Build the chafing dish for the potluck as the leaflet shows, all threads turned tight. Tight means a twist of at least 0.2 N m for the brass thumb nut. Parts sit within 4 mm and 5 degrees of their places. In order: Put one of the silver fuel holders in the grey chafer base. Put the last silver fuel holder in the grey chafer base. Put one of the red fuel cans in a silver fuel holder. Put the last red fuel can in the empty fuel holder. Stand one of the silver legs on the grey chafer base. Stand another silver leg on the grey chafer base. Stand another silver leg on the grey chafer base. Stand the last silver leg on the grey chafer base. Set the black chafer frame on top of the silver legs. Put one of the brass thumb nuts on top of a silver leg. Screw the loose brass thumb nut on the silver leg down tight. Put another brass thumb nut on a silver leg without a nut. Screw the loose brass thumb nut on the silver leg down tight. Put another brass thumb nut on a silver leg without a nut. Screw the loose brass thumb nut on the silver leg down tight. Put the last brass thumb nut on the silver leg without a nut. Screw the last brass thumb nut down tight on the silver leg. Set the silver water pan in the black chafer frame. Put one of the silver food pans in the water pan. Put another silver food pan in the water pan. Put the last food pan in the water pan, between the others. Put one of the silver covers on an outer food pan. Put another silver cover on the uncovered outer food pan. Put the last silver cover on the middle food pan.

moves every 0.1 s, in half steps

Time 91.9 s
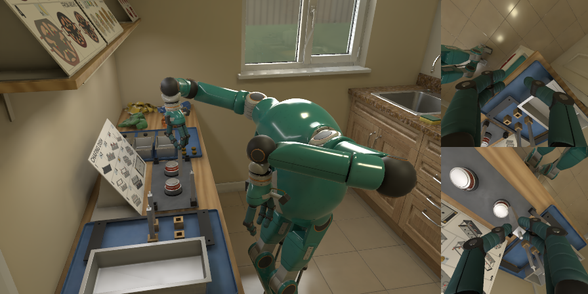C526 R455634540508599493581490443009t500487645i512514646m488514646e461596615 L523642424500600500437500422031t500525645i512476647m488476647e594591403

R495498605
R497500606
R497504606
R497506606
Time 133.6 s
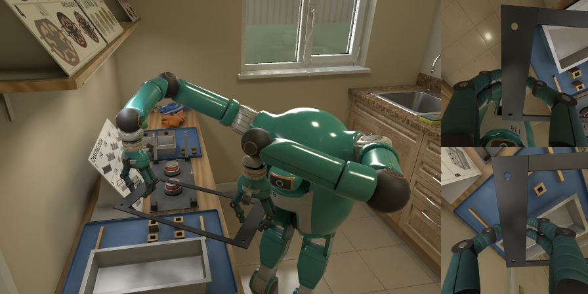C526 R435637461501600500591499458038t500471645i512526646m488526646e449572534 L520636421500600500410500543038t500528645i512473647m488473646e587594393

R567498497502522499500e510480502 L537500431499522498500e557488484
R569498495499520498500 L535500432500522500500e557482487
R570496494499520498500 L535498435500522500500
R573500494502522499500 L533500437500522500500
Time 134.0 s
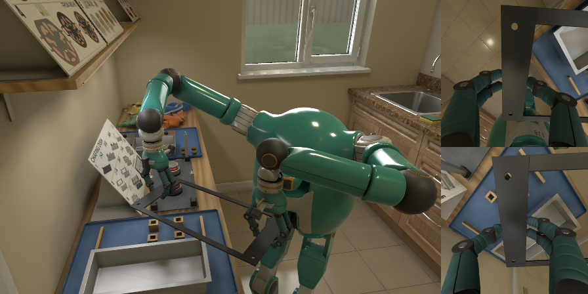C526 R450637460501600500583499444038t500471645i512527646m488526646e451568534 L527637406500600501418500557038t500528645i512473647m488473646e598593390

R573498492502522499500 L532498435498520501500
R573498492500522500500 L530498436498520501500
R573496492500522500500 L529500437499522498500
R573498492499520498500 L527498442499520498500
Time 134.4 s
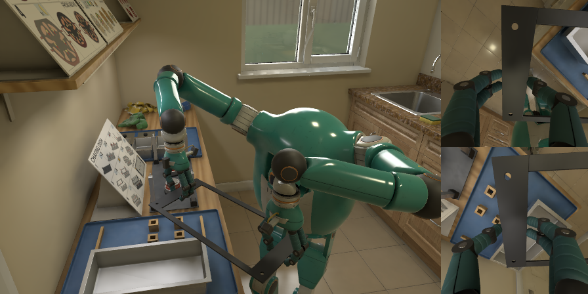C526 R466637458500600500572500431038t500471645i512527646m488527646e453565531 L533636392500600500428500570038t500528645i512473647m488473646e606594389

R568498491499518498500e519476476 L525498446500518500500
R556498493502516499500 L521498457500516500500
R542498494502512499500 L516498469500512500500
R523498497 L509498482
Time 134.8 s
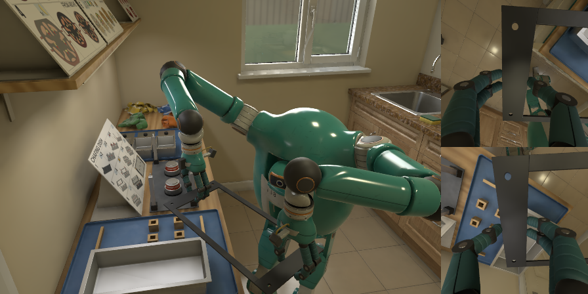C526 R477637456500600500565500424038t500472645i512527646m488527646e456560526 L537636384499600501436499577038t500529645i512474647m488473646e610595388

R507498499499502498500 L502498493499502498500
hold
hold
R498498501
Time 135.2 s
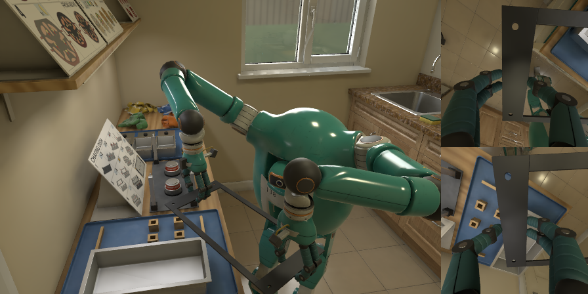C526 R478637456501600500564499424038t500472645i512527646m488527647e457560526 L537636384500600500436500577038t500529645i512474647m488473646e610595388

B498498492
B494492476
B490487458
B487483446
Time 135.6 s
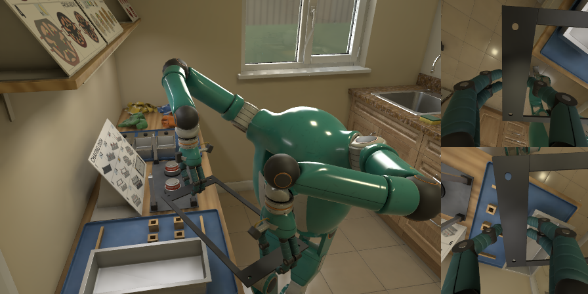C526 R472637469501600500557499418038t500472645i512527646m488527647e457560537 L525637391500600500443500582038t500529645i512474647m488473646e601595389

B485481440
B485482443
B488485453
B493491469
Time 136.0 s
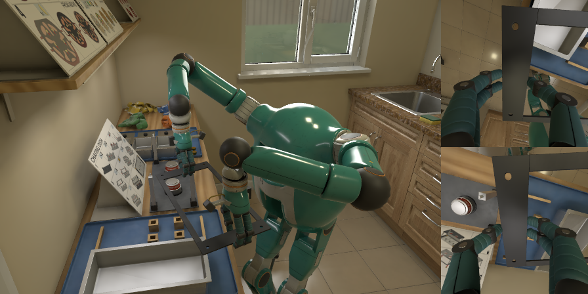C526 R465637496501600499544499410038t500472645i512527646m488527647e461560566 L505636411500600500457500590038t500529645i512474647m488473646e578595396

R502498496501500502500 B497496486
B498496488
B496491473
B493485455
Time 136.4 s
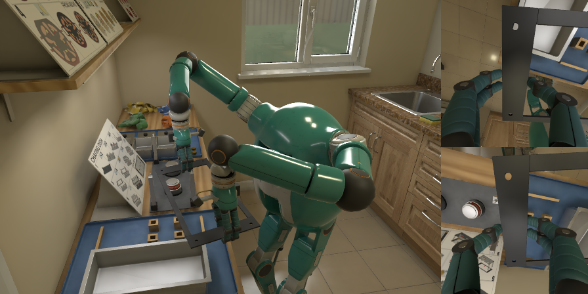C526 R463637504500600500538500407038t500472645i512527646m488527647e463560575 L497637417500600500463500593038t500529645i512474647m488473646e570595399

B491480443
B490479440
B491481444
B493485455
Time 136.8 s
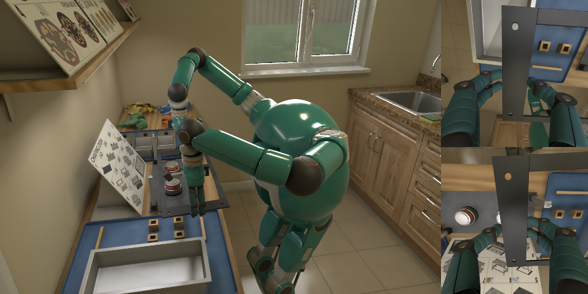C526 R459637534500600499521499402038t500472645i512527646m488527647e472560603 L477636442500600500480500598038t500529645i512474647m488473646e546595410

B496490471
hold
hold
L501500494501500502500
